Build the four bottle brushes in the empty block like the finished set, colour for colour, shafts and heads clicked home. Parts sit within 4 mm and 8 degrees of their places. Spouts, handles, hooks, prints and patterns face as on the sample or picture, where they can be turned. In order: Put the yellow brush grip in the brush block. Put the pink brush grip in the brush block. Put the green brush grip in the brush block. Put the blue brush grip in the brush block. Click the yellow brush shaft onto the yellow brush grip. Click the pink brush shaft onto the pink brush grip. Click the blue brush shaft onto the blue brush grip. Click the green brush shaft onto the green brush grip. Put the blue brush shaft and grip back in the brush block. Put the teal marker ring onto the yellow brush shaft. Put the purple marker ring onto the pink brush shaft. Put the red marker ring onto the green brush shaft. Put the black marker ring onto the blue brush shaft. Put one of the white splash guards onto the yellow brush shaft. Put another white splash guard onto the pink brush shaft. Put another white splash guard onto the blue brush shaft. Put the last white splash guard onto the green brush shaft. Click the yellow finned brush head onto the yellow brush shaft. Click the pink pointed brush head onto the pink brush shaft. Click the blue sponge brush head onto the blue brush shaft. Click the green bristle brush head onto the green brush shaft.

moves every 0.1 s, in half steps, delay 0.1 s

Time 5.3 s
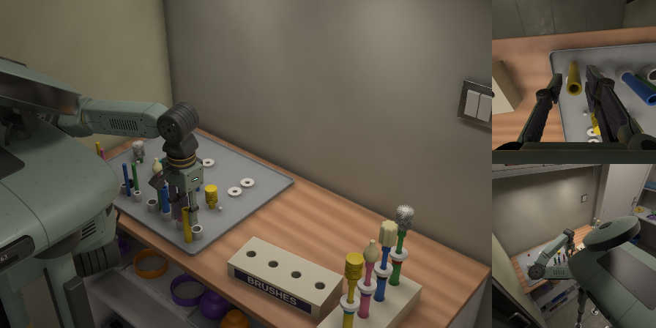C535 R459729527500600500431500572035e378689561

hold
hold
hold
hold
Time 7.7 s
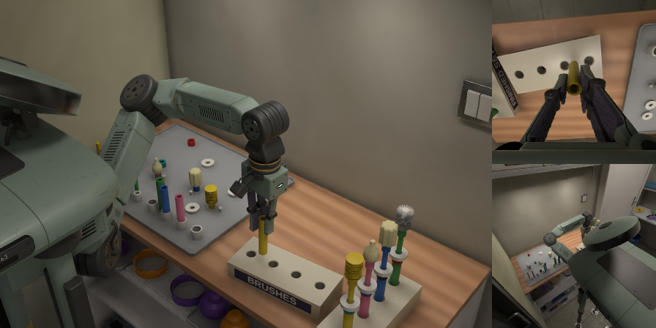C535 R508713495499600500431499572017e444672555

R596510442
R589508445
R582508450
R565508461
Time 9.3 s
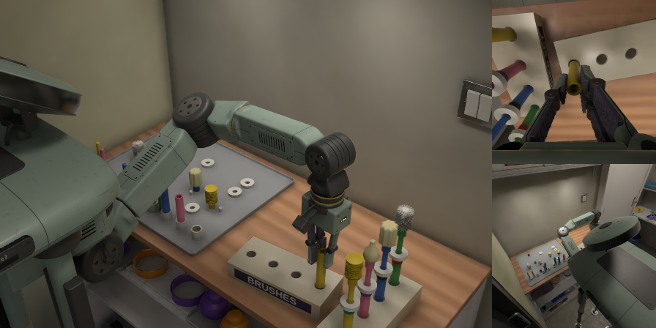C535 R532720480500600500431500572018e469675542

R500532500
R500534500
R500530500
R500520500
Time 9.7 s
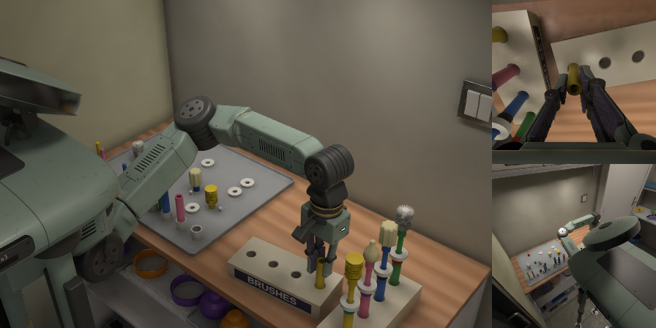C535 R532726480500600500431500572017e469678543

R500510500
hold
hold
R500502500500500500517
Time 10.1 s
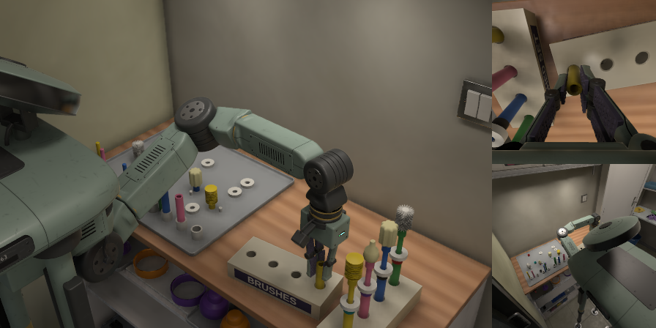C535 R532728480500600500431500572017e469679543

hold
hold
hold
hold
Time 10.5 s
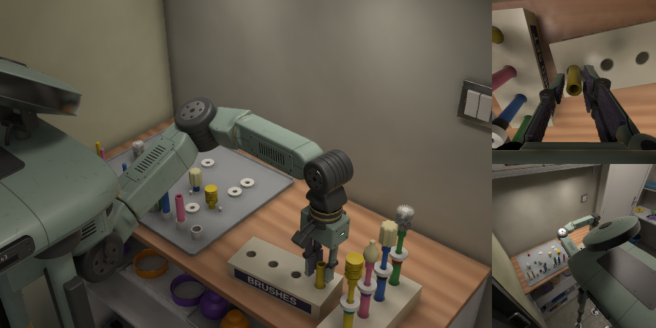C535 R532728480500600500431500572032e469679543

hold
R500494500
R500480500
R498460502
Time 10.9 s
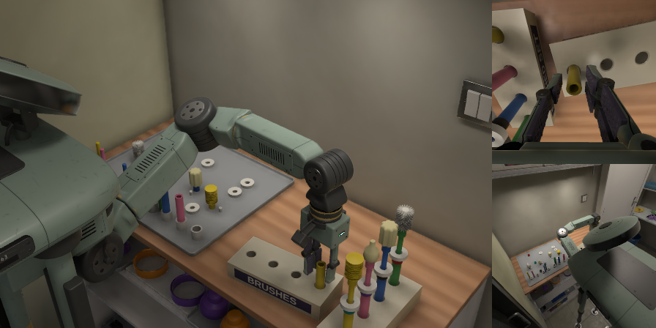C535 R532727480500600500431500572035e469679543

R491442506
R476430519
R458430534
R440442551
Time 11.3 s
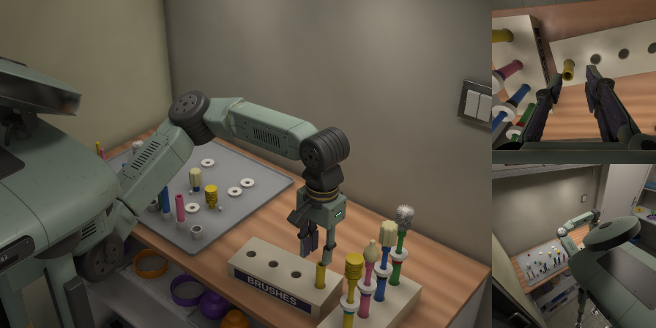C535 R529715483500600500431500572035e466674543

R429462565
R426482570
R423494576
R421504577e408518548
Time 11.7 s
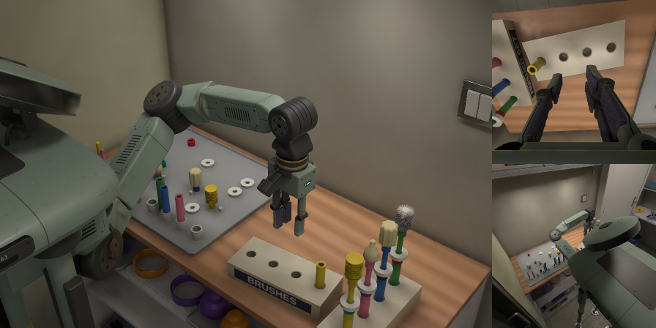C535 R515708496501600500431501572035e452672552

R422510578e405522544
R422516578
R423516576
R421516573e388510519
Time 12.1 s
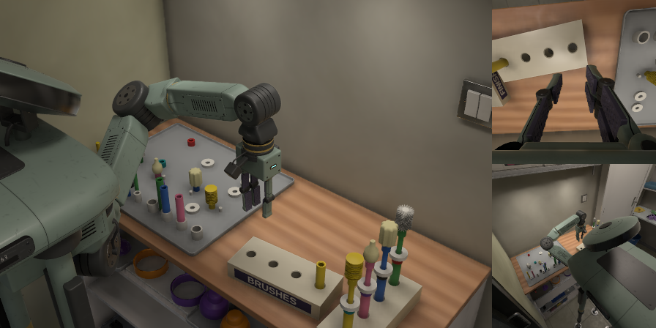C535 R499710512501600500431501572035e432678562

R418516571e381506510
R413516566e378504499
R412516561e379512493
R410516557e377504481
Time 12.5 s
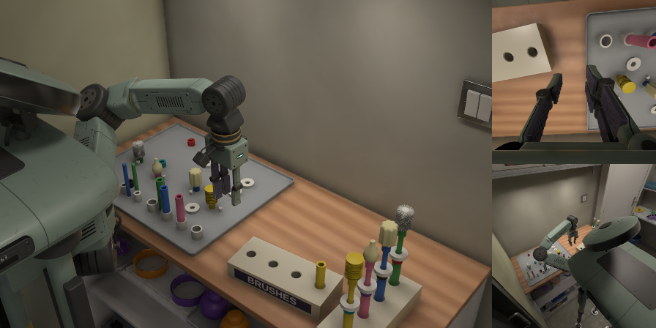C535 R482713527501600500431500572035e408681565

R405516552e374502468
R406514542e377492454
R416512531e396504458
R432510521e422506463
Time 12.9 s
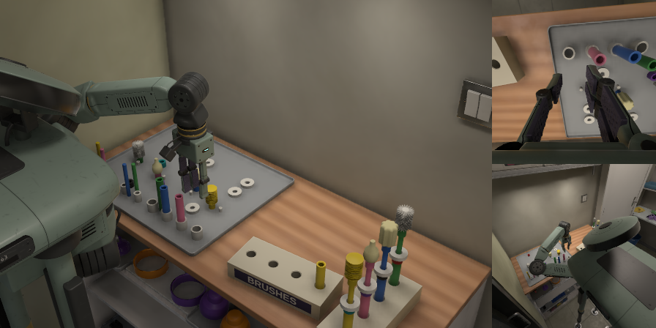C535 R463716537501600500431500572035e382682560

R454510513e444496466
R472506506e463484470
hold
hold
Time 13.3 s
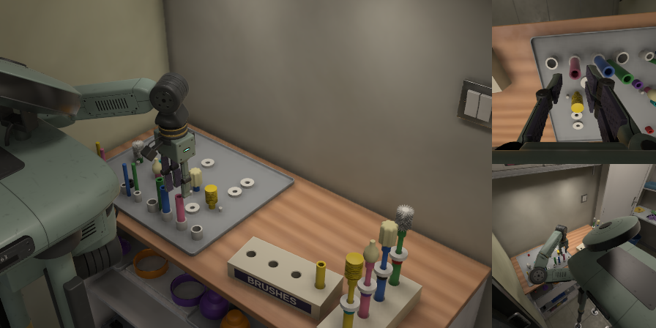C535 R454718539500600500431500572035e368681553

hold
R500500500
R500504500
R500514500
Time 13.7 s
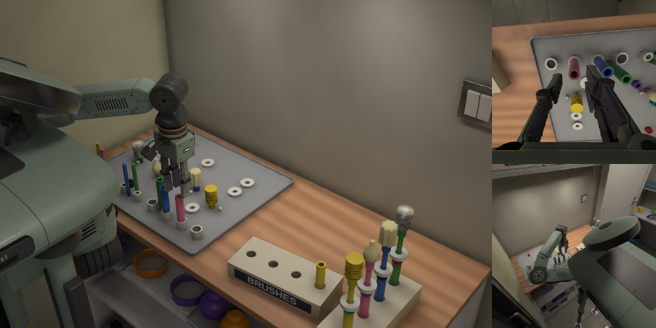C535 R454718539500600500431500572035e368681552

R500530500
R498542500
R500544500
R500536500
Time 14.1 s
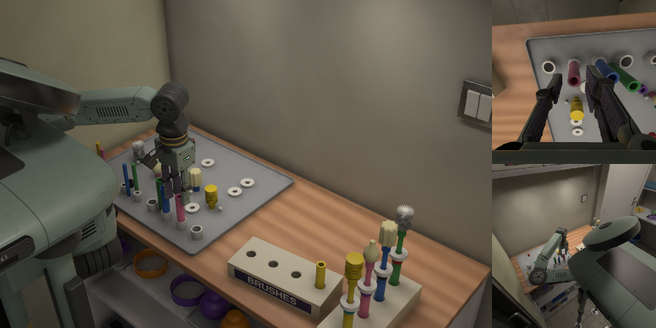C535 R454725539500600500431500572035e367684553

R500522500
hold
hold
R500500500
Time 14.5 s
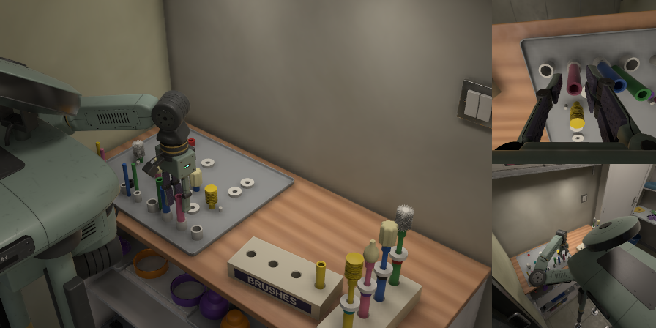C535 R454729539500600500431500572035e367686554

hold
R500500500500500500465
hold
hold
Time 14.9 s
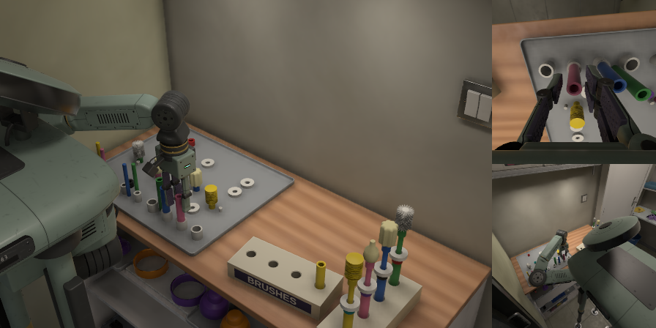C535 R454729539500600500431500572028e367686554

hold
hold
hold
hold
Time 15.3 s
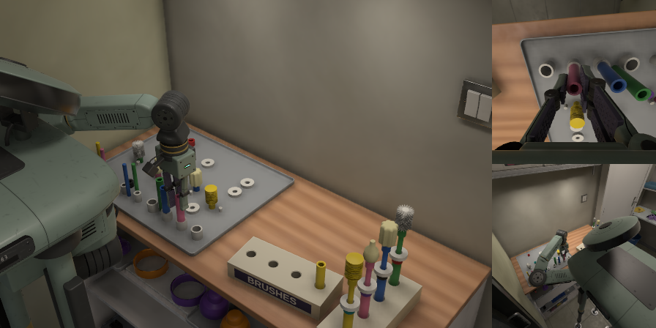C535 R454729539500600500431500572018e367686554

hold
R500494500e499490496
R500482500
R500462500
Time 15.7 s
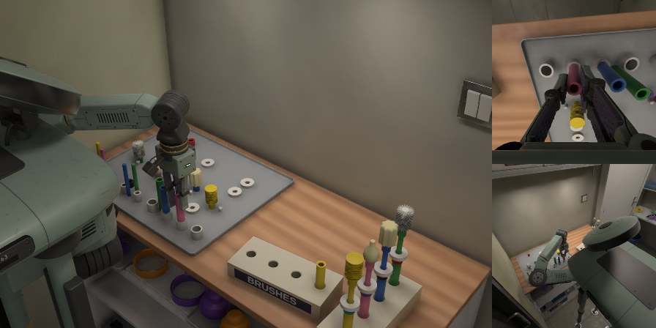C535 R454728539500600500431500572017e367686553

R502444500
R512436492
R524440481
R546454465e551446502
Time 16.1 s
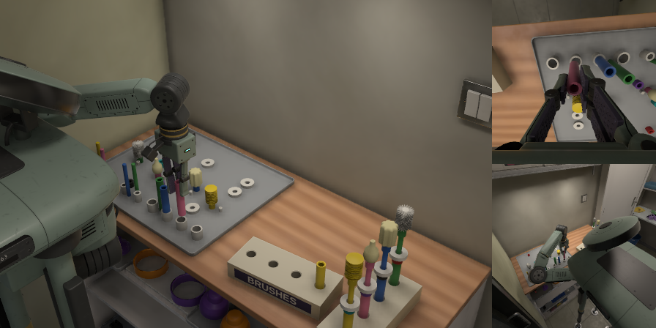C535 R455716538500600500431500572017e369681553

R567470451e570440506
R580486441e594458522
R585498436e609484535
R587504436e622502540
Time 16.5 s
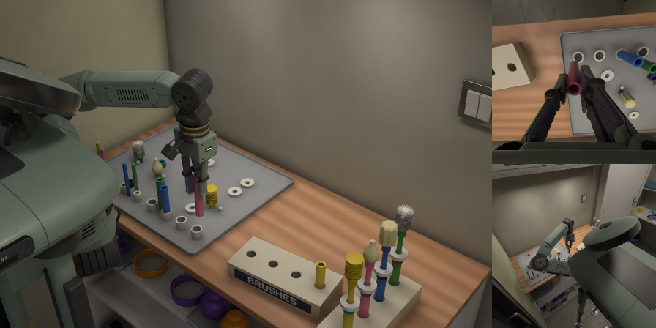C535 R469711528499600501431499572017e383670554

R587508436e630512535
R587508436e630514525
R587510434e634520516
R587508434e625506499
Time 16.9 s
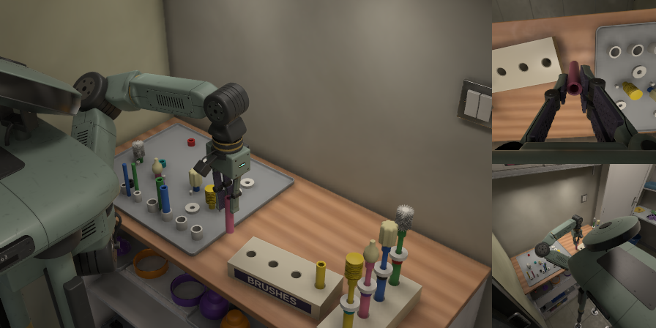C535 R487712514499600500431499572017e410671561

R585508436e619508490
R585506436e616512483
R587510436
R582508441
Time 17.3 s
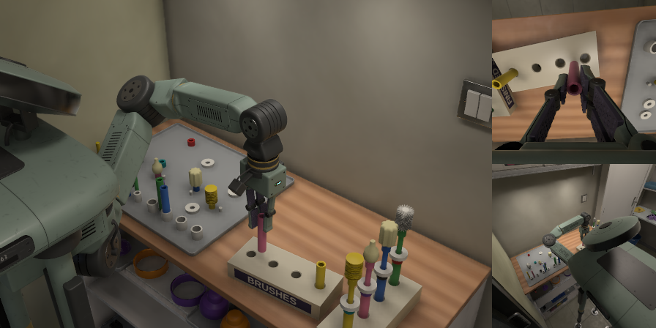C535 R505714500499600500431499572017e436673559

R573506446
R558504457e573518474
R540504474e556530485
R526504485
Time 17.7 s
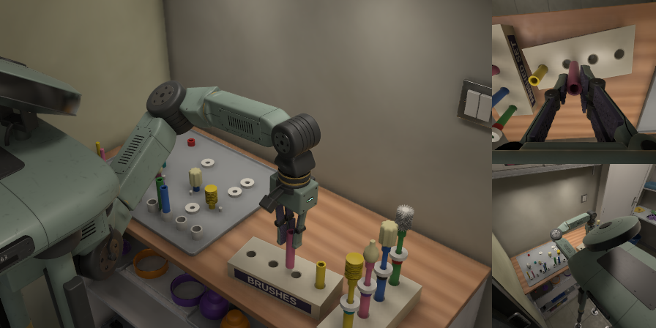C535 R518715489500600500431500572017e454672551

hold
hold
hold
hold
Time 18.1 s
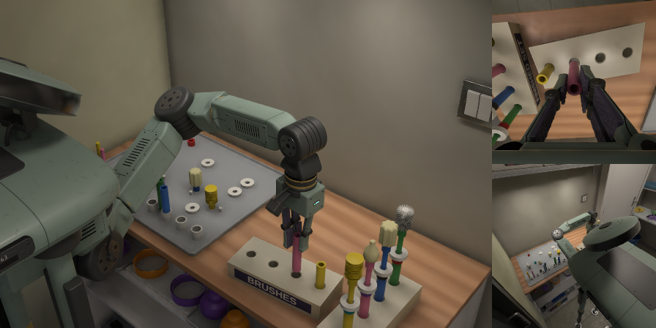C535 R520715488500600500431500572017e458675550

R500508500
R500516500
R500520502
R500522502
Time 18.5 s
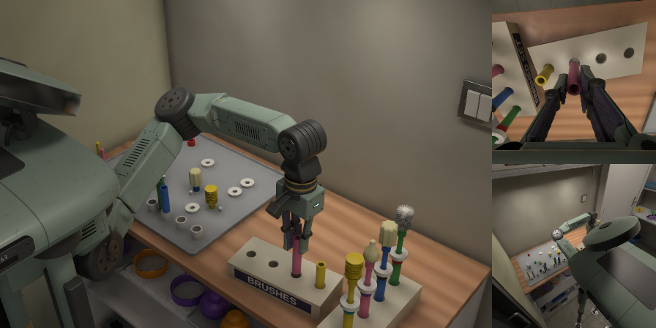C535 R520718488500600500431500572017e458676550

R500522500
R500526500
R500530500
R498534500
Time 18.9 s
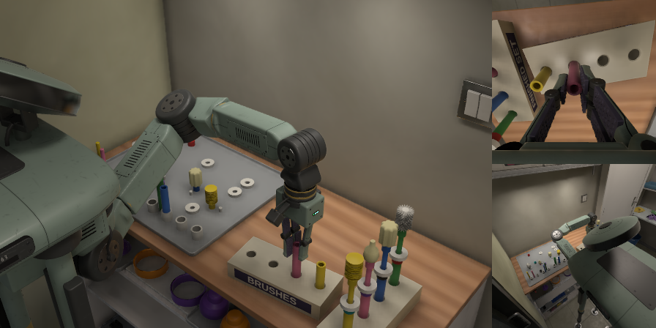C535 R520722488500600500431500572017e458678551

R500530500
R500520500
R500510500
hold
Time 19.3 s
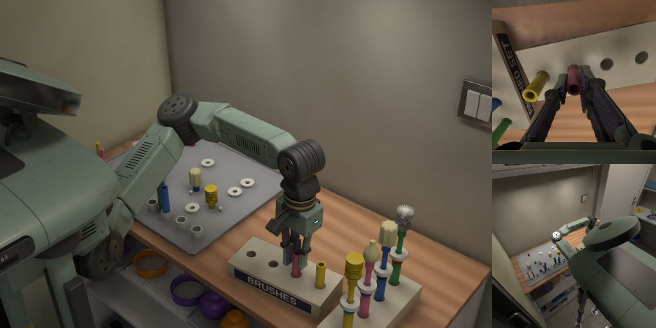C535 R520728488500600500431500572017e458681552

R500502500
hold
R500502500500500500517
hold
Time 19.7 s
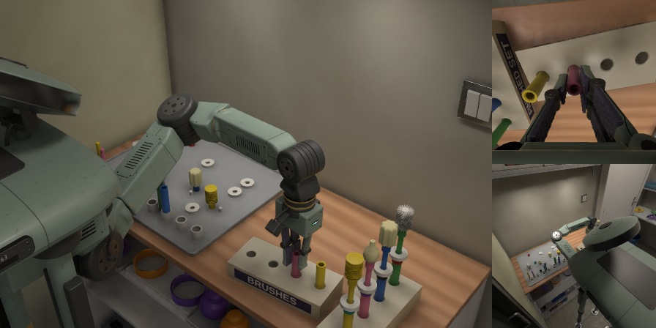C535 R520728488500600500431500572017e458681552

hold
hold
hold
hold
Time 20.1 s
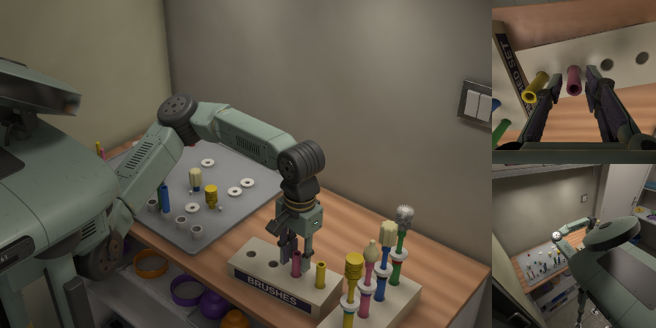C535 R520728488500600500431500572035e458681552

R500498500
R500486500
R500470500
R498450502
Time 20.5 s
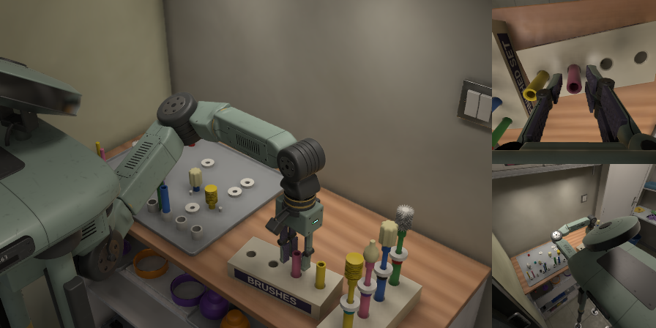C535 R520726488500600500431500572035e458680552

R492438507500498500500
R473440523
R453452539500496500500
R433472558500492500500
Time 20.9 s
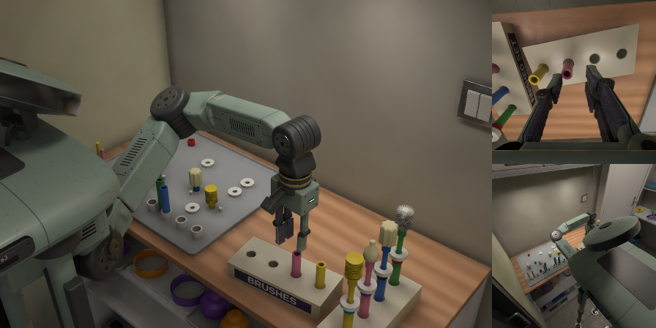C535 R517715491500600500430500571035e455676552

R419488567500488502500
R411500573500486502500
R409504575500484502500
R411508573500482502500
